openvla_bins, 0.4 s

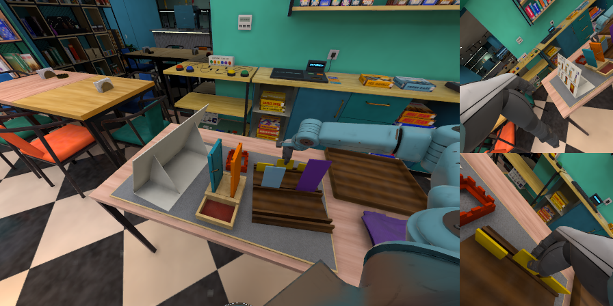R 245 35 678, -1 81 58, 14 -57 81, 1, tips 15 38 124, 21 53 126, 4 54 125. L -575 -72 96, 7 68 73, -29 71 -64, 96, tips 15 12 123, 21 -106 124, 4 -106 125. Base. Head -28 42. Camera 1315, 0 -74 -67

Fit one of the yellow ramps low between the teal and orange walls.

128 118 119 128 128 128 0 128 128 128 128 128 128 128 128 128 128 128 128 128 128 128 255 128 128 128 128 128 128 128 128 128 128 128 128 128 128
